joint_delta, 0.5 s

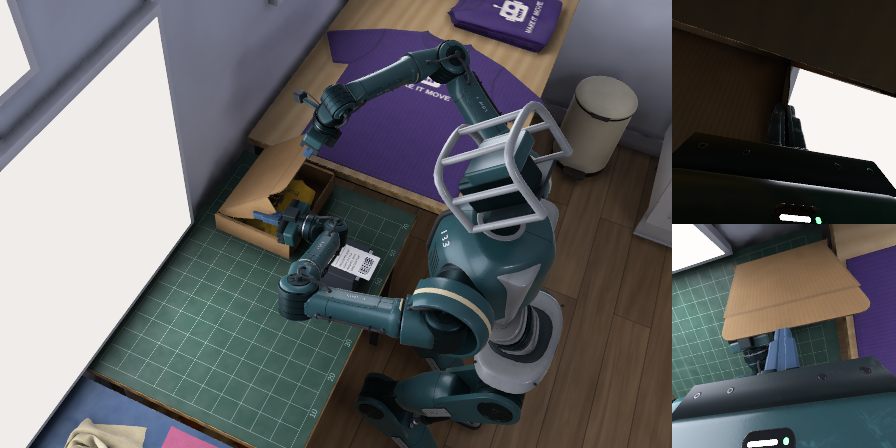R joints 125 23 -107 89 -74 80 61, 520 -79 288, 32 0 -95, 2 -100 1, 0. L joints 83 14 -113 96 -4 -88 -63, 598 33 124, 99 9 -11, -10 99 -6, 2. Torso joints 265. Base. Camera -8 1007 1579, 23 -57 -79, -89 -44 6

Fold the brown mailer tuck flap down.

R490487500482502501494501 L499498502496510497494498 B500500500
